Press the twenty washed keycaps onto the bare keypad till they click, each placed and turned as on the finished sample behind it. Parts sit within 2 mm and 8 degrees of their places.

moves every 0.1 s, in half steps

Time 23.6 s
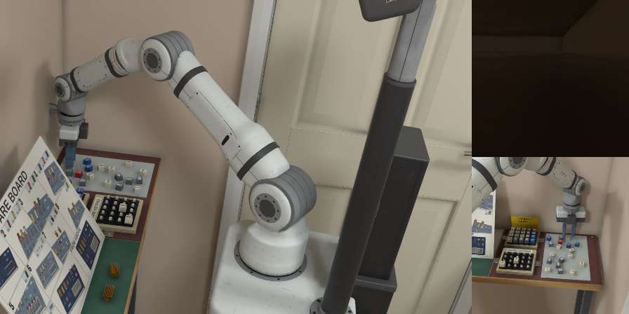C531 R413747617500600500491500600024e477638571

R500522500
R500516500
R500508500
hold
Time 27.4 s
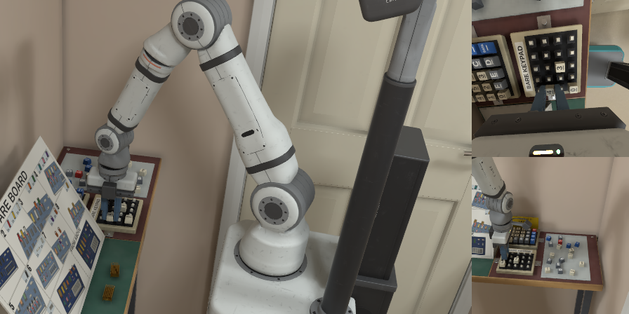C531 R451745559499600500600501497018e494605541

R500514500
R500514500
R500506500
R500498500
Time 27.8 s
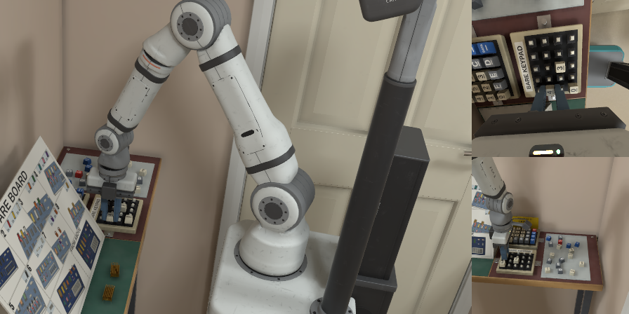C531 R451745559500600500600500497018e493605541

R500496500
hold
R500494500
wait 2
R500494500500500500510
R500494500500500500504
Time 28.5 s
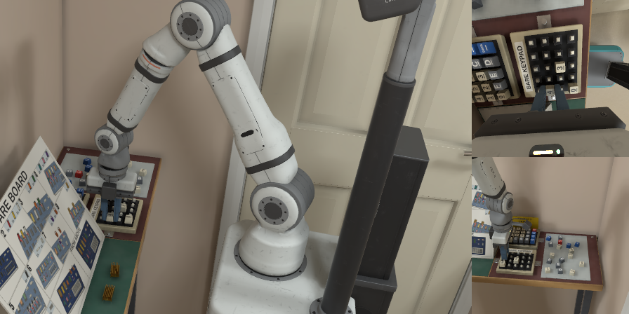C531 R451745559500600500600500497018e494605541

R500486500
R500468500
R495456509500492500506
R487448523499480502500
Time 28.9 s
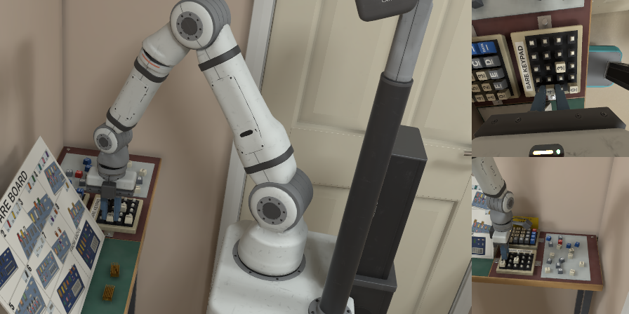C531 R450743560501600500600499499022e495604541

R471460550499460502500
R451496580500432500500
R436504601501416498500
R439500606500412500500
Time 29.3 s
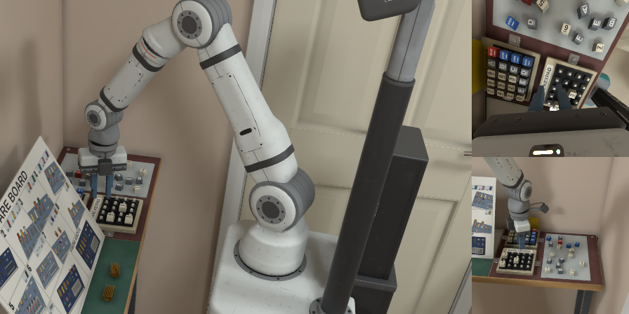C531 R441738575500600500590500543024e493607548

R440498604502410501500
R437500605502410501500
R439510599502414501500
R445526591500422500500
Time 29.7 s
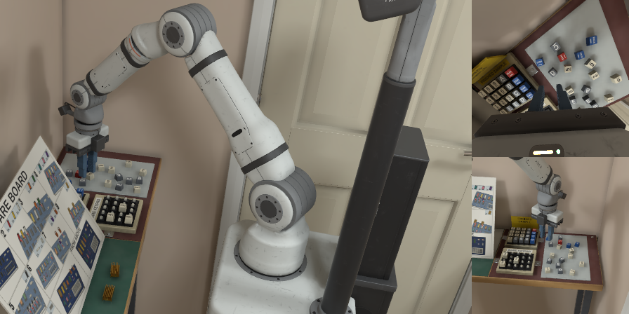C531 R427739598500600500544500590024e486619560

R459534572500438500500
R472530546502460501500
R485516523502478501500
R493506509
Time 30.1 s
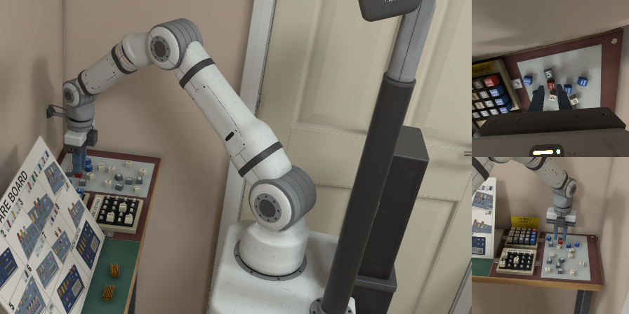C531 R421745609501600499511500599024e481629567

hold
hold
hold
hold
R501510498
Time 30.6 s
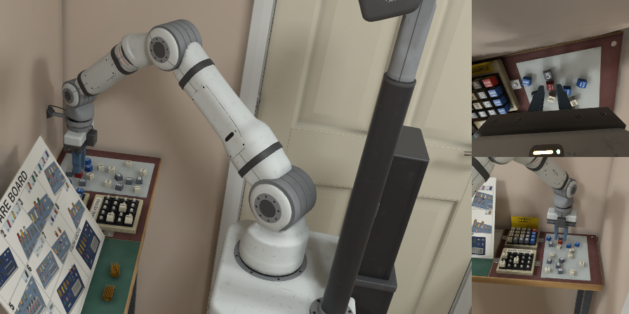C531 R420745609501600500511500599024e480629567

R501520498
R500522500
R500516500
R500508500
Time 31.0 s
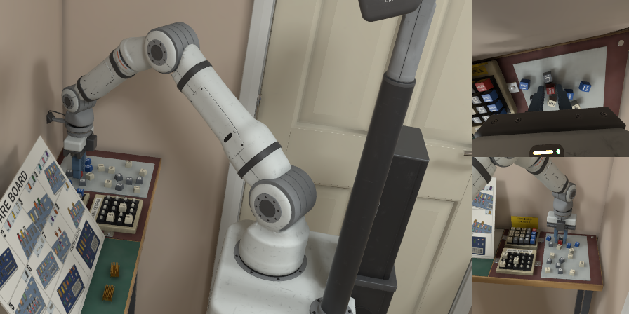C531 R420749609501600500511500599024e479631568

hold
hold
R500500500499500502476
hold
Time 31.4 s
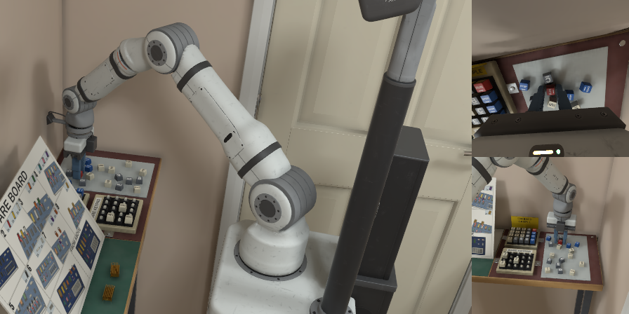C531 R420750609500600500511500599019e479632568

hold
hold
hold
hold
R502482501
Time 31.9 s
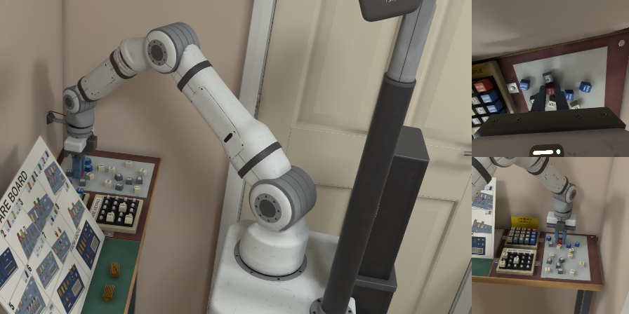C531 R420750609500600500511500599017e479631568

R502462499500502500500
R508450492500512500500
R518454480501528498500
R533468464501554498500
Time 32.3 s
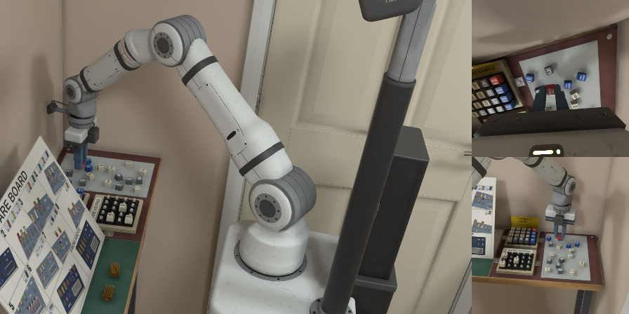C531 R422741607500600500521500598017e483625565

R546484448500576500500
R552494442500586500500
R554498442498588499500
R552500442498588499500
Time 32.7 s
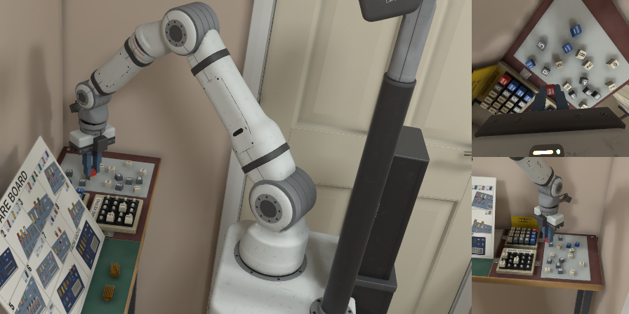C531 R433738595500600500574500567017e489615558

R552500442498588499500
R548500447500580500500
R542500456500570500500
R530506469498552499500
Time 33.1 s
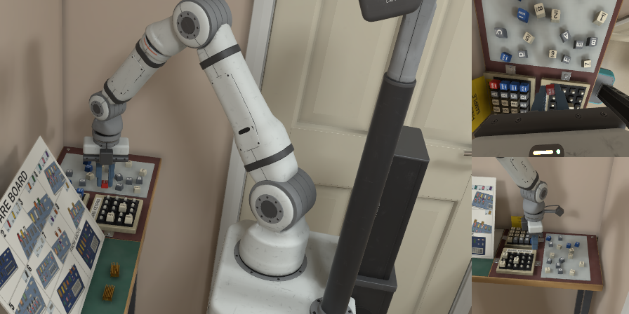C531 R443739584500600500599500513017e494608552

R518510480498532499500
R509508490
R503502497500504500500
R500500500
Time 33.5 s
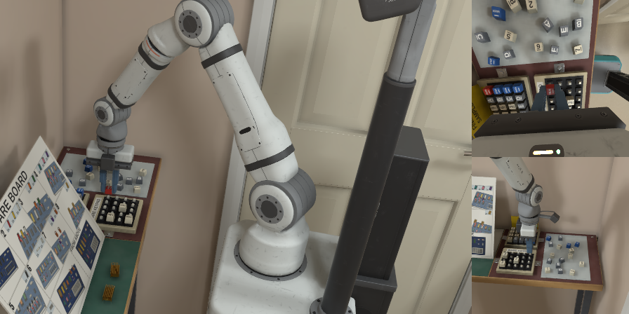C531 R446740581500600500600500498017e495608551

hold
hold
R500508500
R500516500500498500500
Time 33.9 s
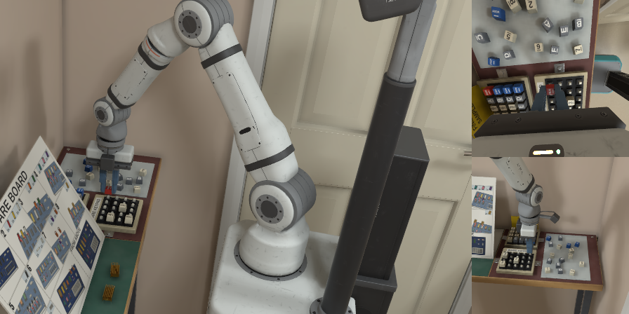C531 R446741581500600500600500498017e494608552

R500518500
R500516500
R500516500
R500516500
